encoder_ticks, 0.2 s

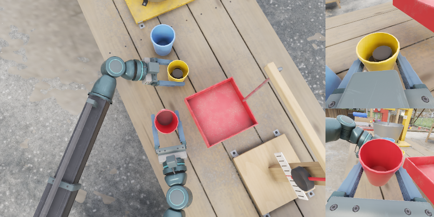R joints -3 66 85 73 -27 105, 807 -20 127, 86 49 -14, 49 -87 0, 61. L joints 1 204 233 61 -68 -79, 980 -12 53, 38 -81 -44, -91 -43 -1, 61. Torso joints 331. Camera 654 -69 939, 21 8 -97, 34 -94 0
2008,66,85,2876,1739,3246,61,2056,204,233,2747,1274,1148,61,331

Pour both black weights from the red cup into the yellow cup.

2008,65,85,2902,1741,3222,54,2058,204,232,2760,1276,1142,53,312
